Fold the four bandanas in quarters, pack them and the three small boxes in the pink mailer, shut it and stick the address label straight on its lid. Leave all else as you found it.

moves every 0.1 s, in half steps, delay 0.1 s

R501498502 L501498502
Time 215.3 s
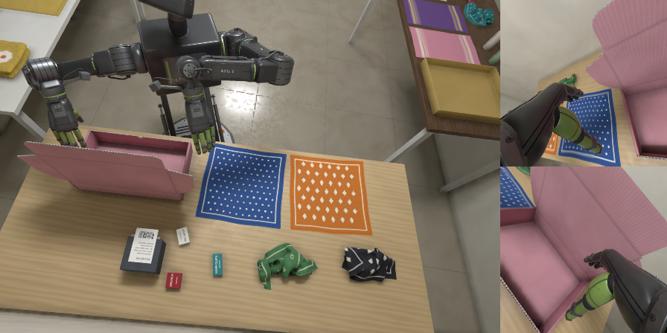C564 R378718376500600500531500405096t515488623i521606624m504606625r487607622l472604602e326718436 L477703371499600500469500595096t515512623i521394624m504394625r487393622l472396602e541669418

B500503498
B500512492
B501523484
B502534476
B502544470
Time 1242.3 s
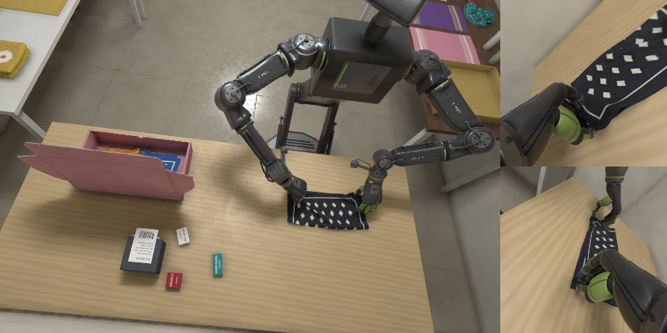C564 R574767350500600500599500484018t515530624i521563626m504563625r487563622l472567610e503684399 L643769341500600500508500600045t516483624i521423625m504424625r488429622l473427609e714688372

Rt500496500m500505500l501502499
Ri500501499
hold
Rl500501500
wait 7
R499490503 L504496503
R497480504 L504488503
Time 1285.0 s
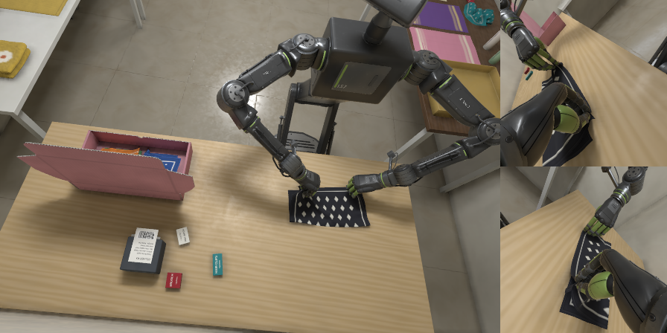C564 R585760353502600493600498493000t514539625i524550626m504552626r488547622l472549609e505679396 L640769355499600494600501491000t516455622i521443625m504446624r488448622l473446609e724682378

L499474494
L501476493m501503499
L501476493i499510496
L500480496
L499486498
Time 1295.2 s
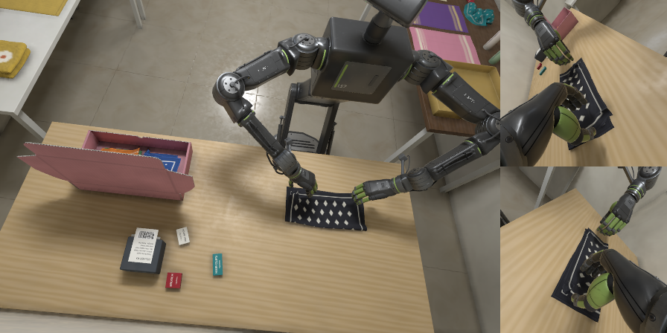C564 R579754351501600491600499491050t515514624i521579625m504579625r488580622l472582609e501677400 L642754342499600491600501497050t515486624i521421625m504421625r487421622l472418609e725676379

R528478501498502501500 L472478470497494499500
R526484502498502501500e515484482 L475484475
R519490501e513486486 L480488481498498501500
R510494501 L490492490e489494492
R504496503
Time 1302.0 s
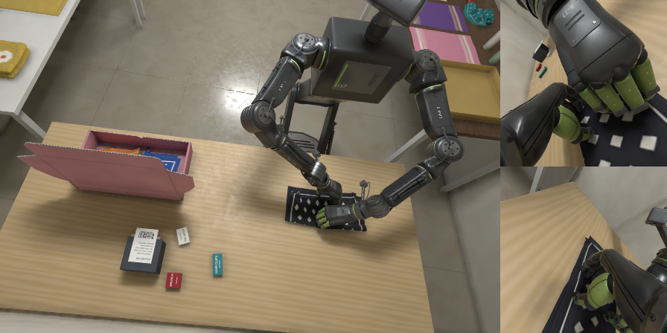C564 R610769348502599487600497493039t514519624i521577626m504570625r488570622l472574609e526682379 L607770320497599488600502493041t515482624i521424625m504429625r487430622l472428609e687693363

R497510502t501504500i500494499m500495500r500495500l500495500 Lm500504500r500505500l500505500
Rt501501500i500494499m500495500r500495500l500495500 Lt500495500m500504500r500505500l500505500
Rt501499500m500495500r500495500l500495500 Lt501500500m500504500r500505500l500505500
Ri500496500m500495500r500495500l500494500 L500508504m500504500r500505500l500505500
R497508504i500496500m500495500r500495500l500494500 Lm500504500r500505500l500505500
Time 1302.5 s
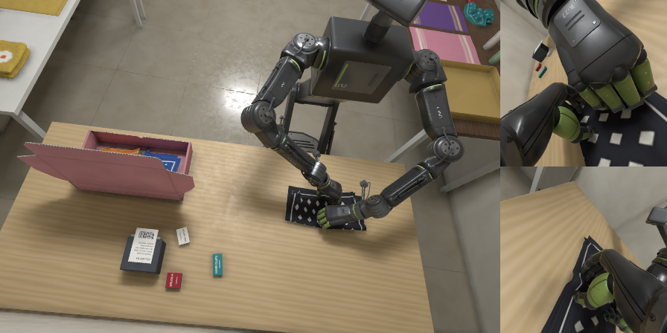C564 R610769348501599488600498492032t515520624i521572625m504562625r488562622l472566609e526682379 L608770320497599488600502493038t514482624i521423625m504435625r487438622l472435609e687693363

Rm500495500r500495500l500494500 L502508503m500505500r500506500l500505500
Ri500496500m500495500r500495500l500494500 Li500499500m500505500r500506500l500505500
Ri500495500m500495500r500495500l501494500 L502510503m500505500r500506500l500506500
R495510503m500495500r500495500l501494500 Lm500505500r500506500l500506500
Ri501494500m500495500r500495500l500494500 L502508503m500505500r500506500l500506500
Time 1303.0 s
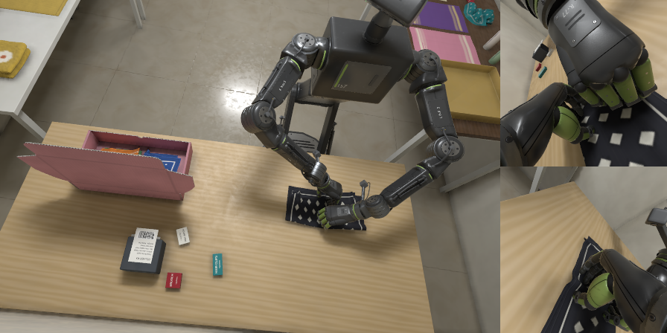C564 R610769348502599487600497493028t515520624i520571626m504555626r488555622l472557609e526682379 L607770320497599488600502493035t515482624i521423625m504441625r487446622l472443609e687693363

Ri501494500m500494500r500495500l500494500 Lm500505500r500506500l500506500
Ri500493500m500494500r500495500l500494500 Lm500505500l500505500
Ri500492499r500495500 L502510503m500505500
R493510504i500491499 Lm500505500
Ri500490499 Lm500505500
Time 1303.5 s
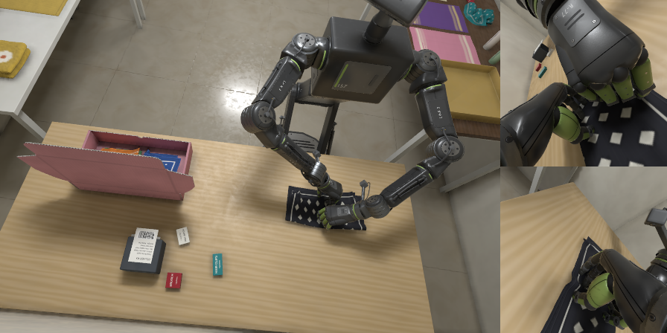C564 R610769348503599487600496493023t515519624i521568626m504547626r488548622l472549610e526683379 L608770320497599488600502493030t515481624i521423625m504449625r487453622l472451609e687693363

Lt501492499i500502500m500500499r500489500l500489500
Ri500491499 L502508503t501487499i500504500m500501499
Ri500491499 Lt501484498i500506500m500501499
Ri500491499 Li500506500r500498500l500498500
Ri500491499 L504510503t500493499i500507500m500503500r500502500l500502500
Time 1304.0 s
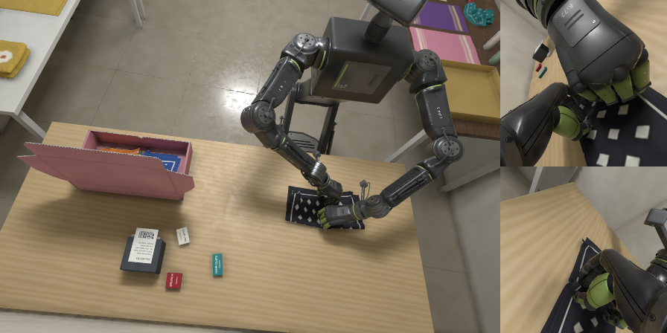C564 R610769348503599487600496492019t515519624i521560627m504547626r488547622l472549610e526682379 L607770320497599488600503493013t516468623i521426625m504453624r487442622l472440609e687693363

Ri500491499 Lt500495499m500503499r500503500
Ri500491499 Li500505499m500503499r500503500l500503500
Ri500491498 Lt500496499i500505499
Rt500508499i500495498m500499499 Lr500502500l500502500
Rt500513499i500495498m500498499 Li500503500
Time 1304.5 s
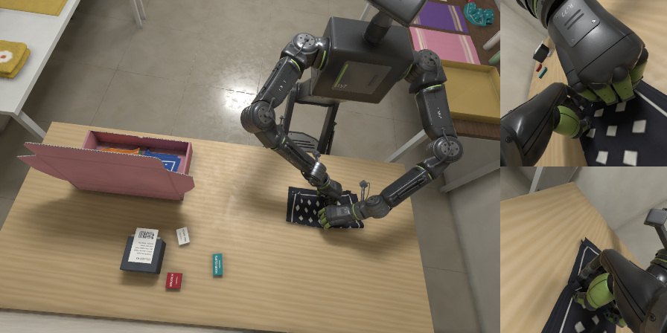C564 R610769348502599488600497492013t515521624i521550625m504547625r488547622l472549610e526682379 L607770320496599488600503493007t516464622i521430624m504454624r487446622l472444610e687693363

Rt501516498i500495498m501497499 Li500503500
Rt501513498i499494498
Ll500501500
Rt501507499i499494498m500498499 Li500503500
Lr500501500
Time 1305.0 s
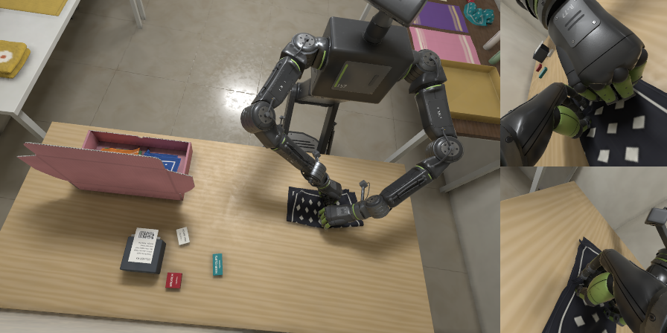C564 R610769348502599487600497492000t515532623i520548625m505545625r488547622l472549610e526682379 L607770320496599488600503493006t516464622i520431624m504454624r487447622l472445610e687693363

R497510504t501508499 L505512502
Rt501508498i500494498
L506510503t500496499
R497508504
hold
hold
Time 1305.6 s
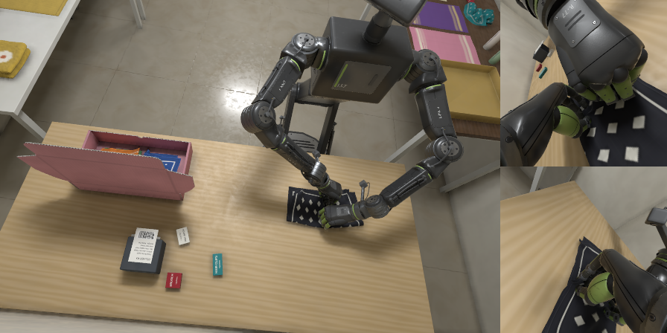C564 R609769348501599487600498492000t515532624i521547625m504546626r488547622l472549610e526682379 L607770320496599488600503493006t516463622i520432624m504454624r487448622l472445609e687693363

R497510504t501508498
hold
hold
R497508504
hold
hold
hold
R499510503
hold
hold
R497508504
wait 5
R498510505
hold
hold
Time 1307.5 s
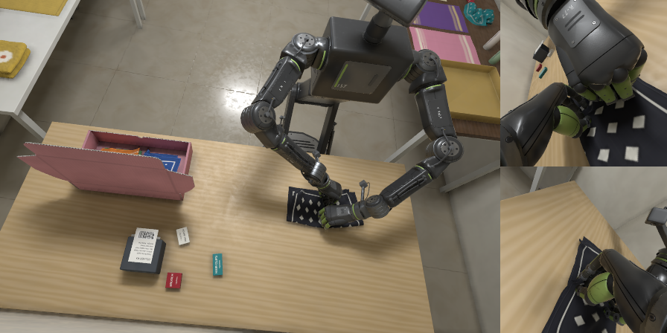C564 R609769348501599487600498492000t514532624i521547624m504546626r488547622l472549610e526682379 L607770320496599488600503493005t516463622i520432624m504454624r487448622l472445609e687693363

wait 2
R497508504t502514496i499492496m500496497 Lt500492498i500506500m501504499
R497506504t502518495i498490496m500495497 L506508503t501488496i500508499m501505498
R498504505t502518494 L506506503t501487496r500501500l500501500
Li500507498r500502500l500502500
R499504503i501489495 Lt500489496
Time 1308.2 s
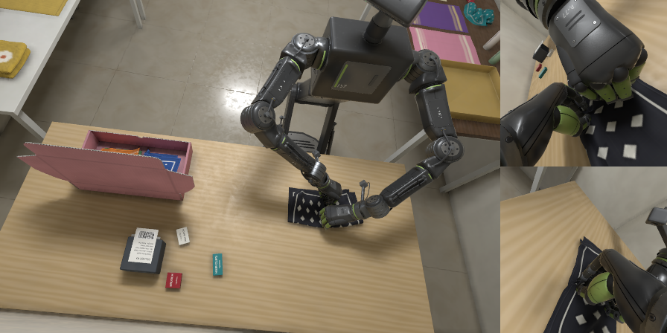C564 R609769348501599488600498493000t513534624i517547624m503547625r488547622l472549610e526682379 L607770320497599488600502493000t517459622i520437624m504454625r487449622l472446610e687693363

L505504504i500505499l501502500
Rt504517494 Lr500501500
hold
Rm502494497 Lt499491497i500503499r500501500l500501500
hold
hold
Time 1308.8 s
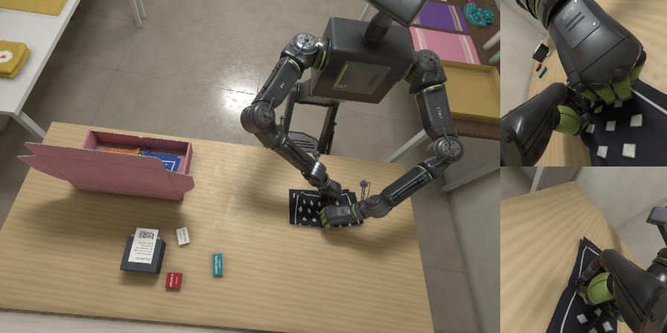C564 R609769348501599488600498493000t513534623i517548624m504547626r488547622l472549610e526682379 L607769320497599488600502493000t518457621i520439623m504454625r487450622l473449610e687692363

Li500504499r500501500
Lt499491496
Ll500501500
R500500504 L502502503
R500494504 L502496503
R500486504 L504486503
R499474503t503511497i503492497m500495497 L504476503t499495498i500502500m500504498
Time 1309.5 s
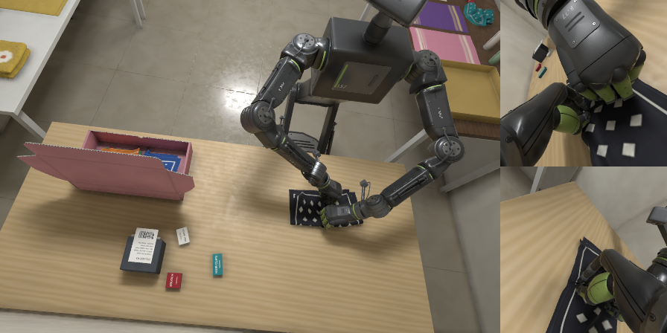C564 R609768348501599488600498493000t514534623i517547624m505547626r488547622l472549610e525681379 L608768321497599488600502492000t518454620i520439624m505457624r487451622l473450610e688692363

R500468504t502506498i503494498m500496498 L501470502t498502501i500499500m500499500
R502468503 L501468502t498505502
R501470502 L501468502
R501470502m500498499 L501470502
R501474502 L499474503t499500500i500501500
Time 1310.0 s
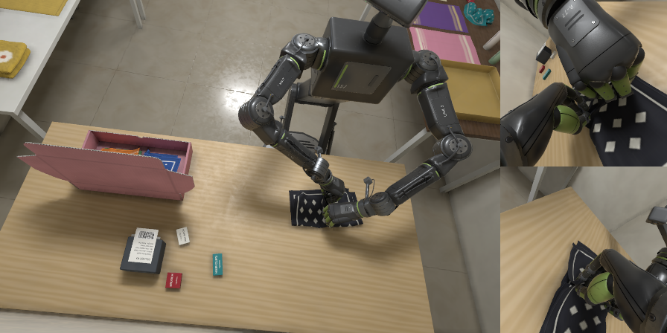C564 R609760348501599488600498493000t515533623i521546624m504546625r488547622l472549610e523677380 L608761320497599488600502493000t517456621i520438624m505457623r487451622l473450610e690687363

R501480502 L499480503t498504503i501500502m499497502r500502500l500501500
L501490502
Lt498504503i500502501
L501498502t498500501i500505500m500498501
Lt498511501i500499500m500484501r500482501l499488500
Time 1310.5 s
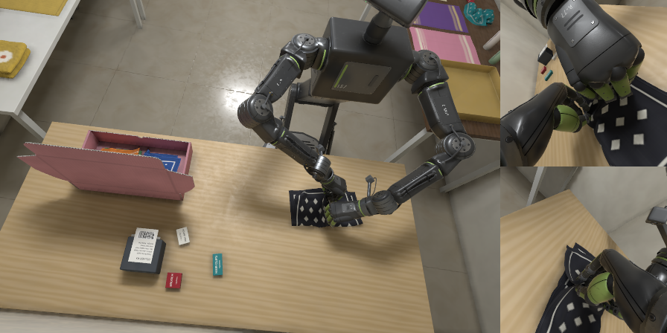C564 R609758348501599488600498493000t515533623i521546624m504546625r488547622l472549610e523676380 L608758320497599488600502492000t516457624i521440626m504455625r487453622l473451610e690686363

R501502502500498500500 L501500502500498500500t499519501i500485500m499473501r499471501l499475501
R501506502500496500500 L504502503500496500500t499526501i500480500m499474501r499473501l500471500
R499510503500496500500 L504502503500496500500t500520500m500485500r501487499
R498512501500494500500 L504504500500494500500m501489499r501492498l501491499
R498512501500494500500 L503504501500494500500l500496499
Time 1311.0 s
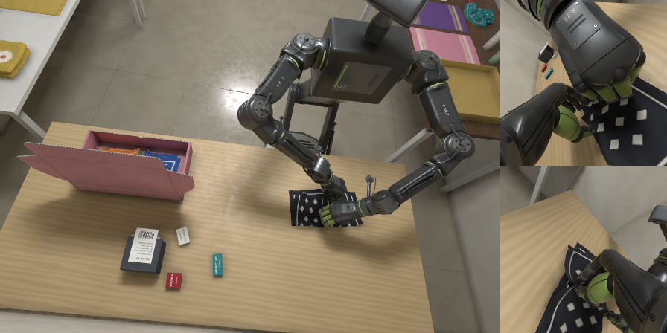C564 R609760348502599488600498496000t515533623i521546624m504546625r488547622l472549610e523679380 L608759320498599488600502496046t515484625i521421626m504425626r487424622l472420610e690686363

R498512501500494500500 L503504501500494500500
R500512500498494501500 L505504502498494501500m500499500
R500510500500494500500 L505504502498494501500
R501508502500496500500 L503502501500496500500
R499506503500498500500 L501500502
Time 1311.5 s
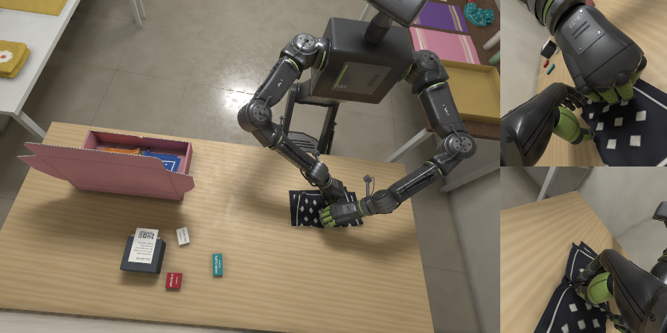C564 R609763347502599488600498501000t515533623i521546624m504546625r488547622l472549610e523682380 L609761320498599488600502501050t515486625i521421626m504421625r487420621l472418609e691685363

L501500502500498500500
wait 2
R501498502
Rt501503499i500501500m500503500r499505501l499505501
Rt500493501i501516503m500514502r499513501l497513502
Rt500483501i500529502m500529501r499527501l499525501
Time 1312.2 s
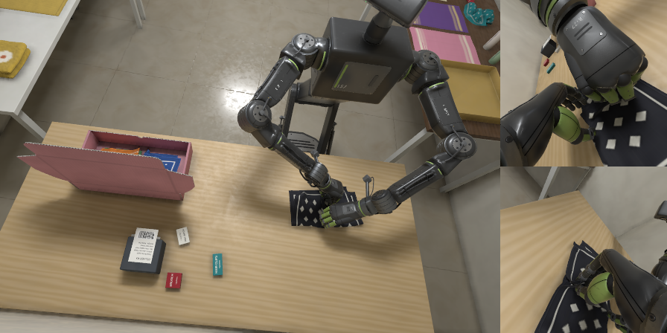C564 R608764347502599488600498502000t515533623i521547624m504546625r488548622l472549610e523683380 L609761320498599488600502502050t515486625i521421626m504421625r487420621l472418609e691685363

Rt500481501m500529500r500526499l501525499
Ri499515499m500519499r501518499
Ri500508499m500508499r501509499l502508499
Ri500505499l501505499
Rm500501500
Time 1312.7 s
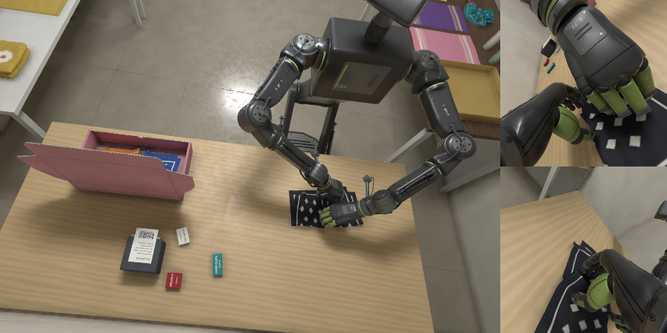C564 R609764347502599488600498502048t515515624i521577626m504578625r487579622l472579610e523683380 L609761320498599488600502502050t515486625i521421626m504421625r487420621l472418609e691685363

hold
hold
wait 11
R501500502 L499500503
R499502503 L499504503
R499504503 L499510503
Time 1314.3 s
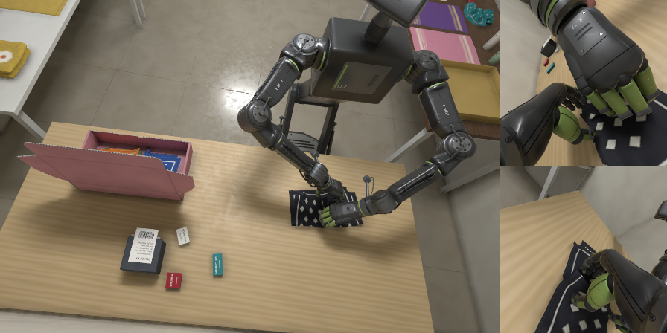C564 R608764347502599488600498502050t515514624i521579625m504579625r488580622l473582609e523683380 L609762320498599488600502502050t515486625i521421626m504421625r487420621l472418609e691686363

R499504503 L499512503
R499506503 L499514503
R499506503 L499514503
R499506503 L499514503
R498506501 L499512503
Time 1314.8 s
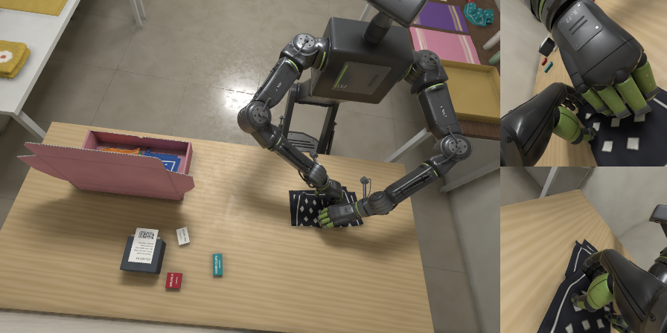C564 R608766347502599488600498502050t515514624i521579625m504579625r488580622l473582609e523685381 L608766320498599488600502502050t515486625i521421626m504421625r487420621l472418609e690688363

L499508503
R501502502 L499506503
hold
hold
hold
R499482503 L501482502
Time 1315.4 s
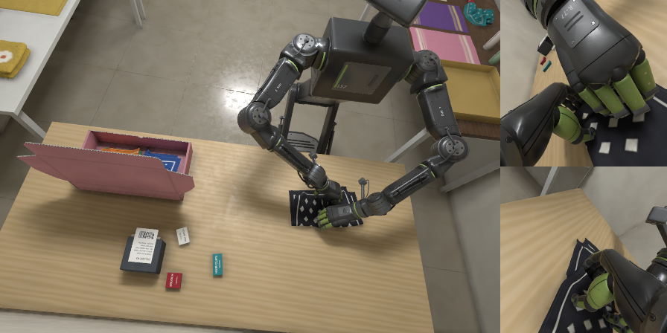C564 R608768347502599488600498502050t515514624i521579625m504579625r488580622l473582609e523686381 L608768320498599488600502502050t515486625i521421626m504421625r487420621l472418609e689690363

R501464502 L501466502
R501450502e495466498 L501452502e508466498
R502446503e496464500 L502446503e507464496
R501456502501500502500 L504454503501500502500e509474500
R498472501503500501500 L509468504503500505500
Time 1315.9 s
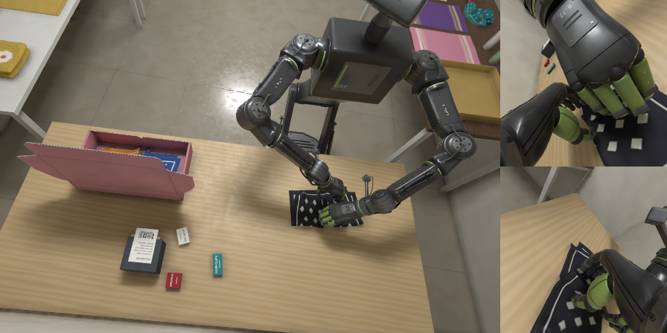C564 R608758347502599488600498502050t515514624i521579625m504579625r488580622l473582609e521679381 L608759320498599488600502502050t515486625i521421626m504421625r487420621l472418609e691684363

R492484502505502502500 L522480511506500506500
R485490502507504501500 L536486519507498508500
R478490501507502501500 L549486526508498510500
R470492503507502501500 L557488532508498510500
R465494503505502502500 L558492539508498510500
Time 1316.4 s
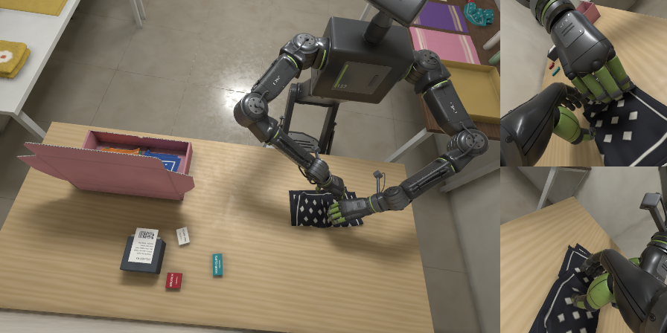C564 R604754347501600493600499500050t515514624i521579625m504579625r488580622l473582609e519677383 L615753323492599492600508503050t515486625i521421626m504421625r487420621l472418609e701683366

R465494503505502502500 L556492542508498510500
R465496503508504502500 L545494544507498508500e553504530
R465498503508504502500 L533496543505498509500e546504529
R467498502504504500500 L521498546504498511500e538510527
R470500503 L510500547502498512500e532510525
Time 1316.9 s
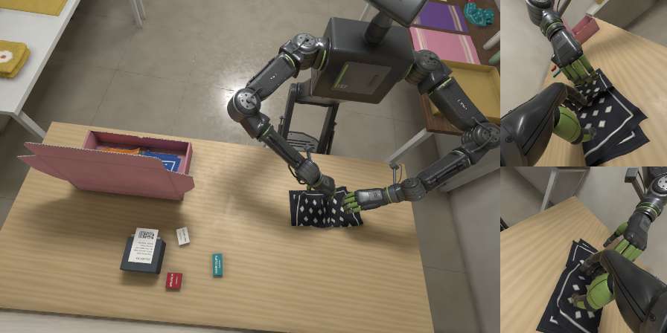C564 R594753348500600499600500497050t515514624i521579625m504579625r488580622l473582609e512678388 L629752336482598498598518506050t515486625i521421626m504421625r487420621l472418609e721685376

R471504505501504502500 L505506550501498513500
R470504503501504502500 L506510552501498513500
R470506503500504500500 L507512553501498513500
R470508503500504500500 L505512554499498514500
R477508504 L504510544499498510500
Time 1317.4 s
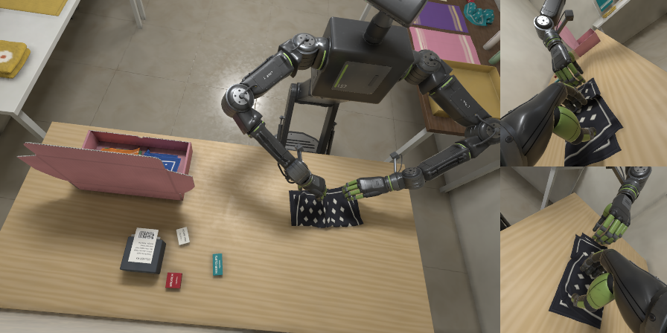C564 R585755348500600500600500494050t515514624i521579625m504579625r488580622l473582609e507680393 L630754349470595498595530508050t515486625i521421626m504421625r487420621l472418609e730690385

R483506503500502500500 L503508530499498507500
R490502503 L501504518
hold
hold
hold
